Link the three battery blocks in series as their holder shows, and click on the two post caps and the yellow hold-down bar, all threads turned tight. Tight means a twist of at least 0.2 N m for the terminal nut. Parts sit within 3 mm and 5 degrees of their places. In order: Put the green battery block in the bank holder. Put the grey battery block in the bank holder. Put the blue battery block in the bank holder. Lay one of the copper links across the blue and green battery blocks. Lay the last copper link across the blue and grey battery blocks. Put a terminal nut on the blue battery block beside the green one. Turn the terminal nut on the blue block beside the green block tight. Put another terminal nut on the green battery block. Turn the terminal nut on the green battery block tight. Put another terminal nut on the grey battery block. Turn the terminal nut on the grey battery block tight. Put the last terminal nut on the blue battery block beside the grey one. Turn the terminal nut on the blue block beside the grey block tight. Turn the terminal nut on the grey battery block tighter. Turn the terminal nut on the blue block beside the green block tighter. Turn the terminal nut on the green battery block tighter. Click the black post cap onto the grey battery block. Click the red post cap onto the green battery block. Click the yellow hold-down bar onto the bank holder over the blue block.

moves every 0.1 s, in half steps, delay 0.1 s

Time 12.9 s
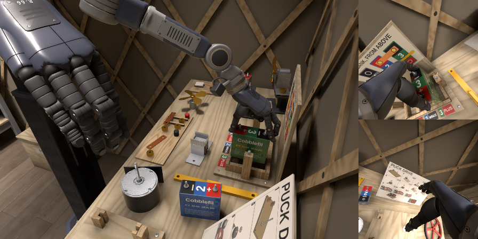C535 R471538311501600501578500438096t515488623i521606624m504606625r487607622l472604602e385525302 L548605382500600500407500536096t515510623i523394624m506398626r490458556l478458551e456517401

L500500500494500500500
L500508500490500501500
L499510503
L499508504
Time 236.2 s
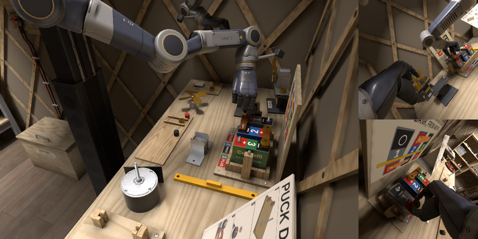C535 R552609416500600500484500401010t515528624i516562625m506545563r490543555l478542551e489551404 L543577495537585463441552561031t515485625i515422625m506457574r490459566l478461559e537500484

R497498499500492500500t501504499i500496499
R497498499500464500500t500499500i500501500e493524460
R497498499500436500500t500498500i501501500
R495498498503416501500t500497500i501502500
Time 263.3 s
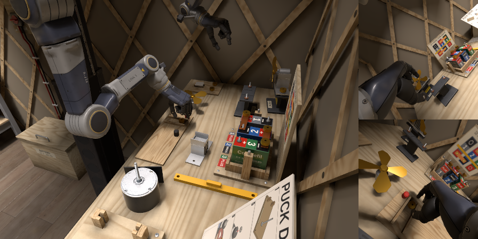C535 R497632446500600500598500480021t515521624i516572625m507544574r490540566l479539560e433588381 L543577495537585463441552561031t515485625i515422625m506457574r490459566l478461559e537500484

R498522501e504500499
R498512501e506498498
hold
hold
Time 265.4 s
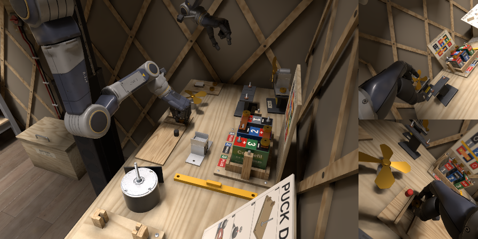C535 R496636446500600500598500480009t515530624i515563625m507544567r491540559l479539553e434588381 L543577495537585463441552561031t515485625i515422625m506457574r490459566l478461559e537500484

R504472492499498498500
R521458480499490498500m500500497r499501498
R543456460500480500500
R559456439500472500500m500501498r500501499l500501499e541476429
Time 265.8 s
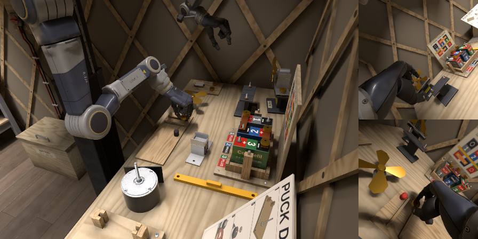C535 R502629442501600500599499487009t516530624i515563625m507544564r490541557l479540552e437587376 L543577495537585463441552561031t515485625i515422625m506457574r490459566l478461559e537500484

R566458433500468500500e544466419
R569460432500468500500e541460422
R570460433501468497500r499502499l500501499e538454426
R568460434501468497500
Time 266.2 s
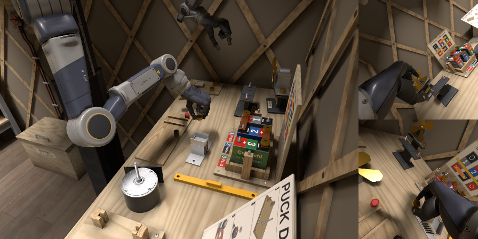C535 R518620427501600500599499512009t516530624i515563625m507545563r490542556l478541551e446578359 L543577495537585463441552561031t515485625i515422625m506457574r490459566l478461559e537500484

R568458434500468500500
R568460434500468500500
R568460434502468499500
R568460434502468499500e539426448
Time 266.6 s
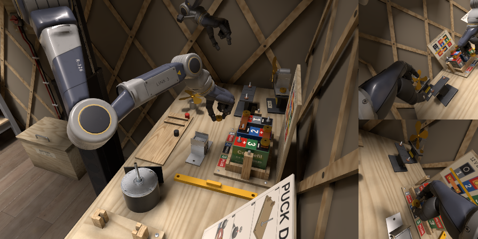C535 R533611412501600501593499536009t516530624i515563625m507545563r490543556l478542550e454565345 L543577495537585463441552561031t515485625i515422625m506457574r490459566l478461559e537500484

R567460437499468498500
R554470449499474498500
R533488467502484499500
R516500484502490499500
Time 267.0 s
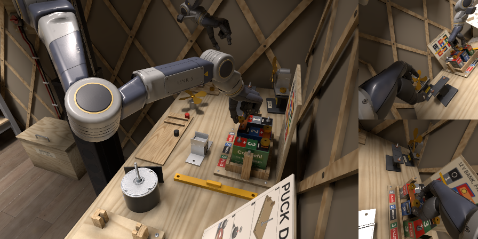C535 R546605400502600501585498553009t515530624i515563625m507545563r490543556l478542550e460553339 L543577495537585463441552561031t515485625i515422625m506457574r490459566l478461559e537500484

R504502492
R497500499
hold
hold
hold
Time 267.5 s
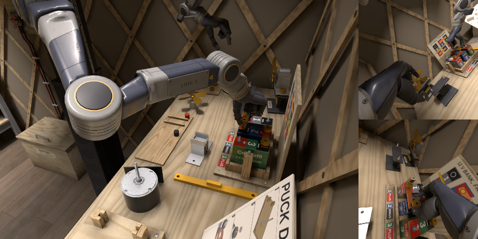C535 R547606400502600501584498555009t515530624i515563625m507545563r490543556l478542550e461553339 L543577495537585463441552561031t515485625i515422625m506457574r490459566l478461559e537500484

Rt501522493i504478492
R496500501
hold
R496498501
hold
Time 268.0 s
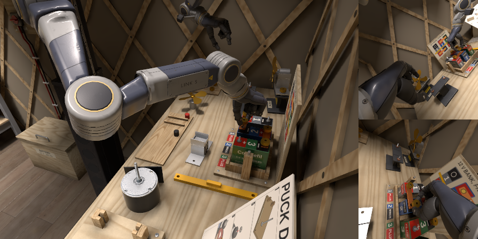C535 R546606400502600501584498555009t514530624i516563625m507545563r490543556l478542550e460553339 L543577495537585463441552561031t515485625i515422625m506457574r490459566l478461559e537500484

hold
R498502501
R499506503
R499508503
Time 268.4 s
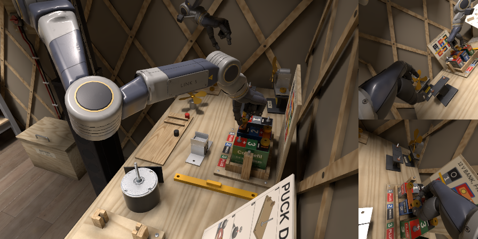C535 R546606400502600501584498555009t514530624i516563625m507545563r490543556l478542550e461554339 L543577495537585463441552561031t515485625i515422625m506457574r490459566l478461559e537500484

R498508501
Rt504522492
hold
hold
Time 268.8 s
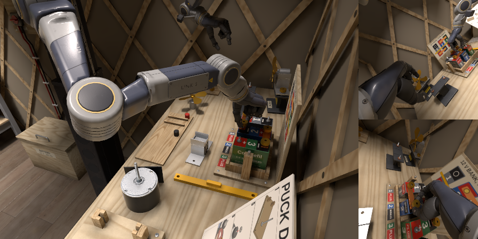C535 R547608400502600501584498555009t514530624i516563625m507545563r490543556l478542550e461554340 L543577495537585463441552561031t515485625i515422625m506457574r490459566l478461559e537500484

hold
hold
hold
R497496499
hold
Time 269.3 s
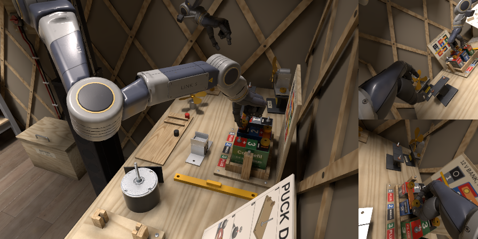C535 R546608400502600501584498555009t515530624i516563625m507545563r490543556l478542550e460554340 L543577495537585463441552561031t515485625i515422625m506457574r490459566l478461559e537500484

hold
hold
R498502501
R498506501
R497504499501506502500t505522493
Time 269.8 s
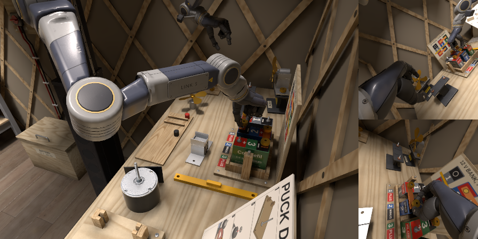C535 R547608400502600501584498555009t515530624i516563625m507545563r490543556l478542550e460554340 L543577495537585463441552561031t515485625i515422625m506457574r490459566l478461559e537500484

R497500499501518502500e503500501
R496500501498540501500
R496498501500562500500
R496498501500580500500
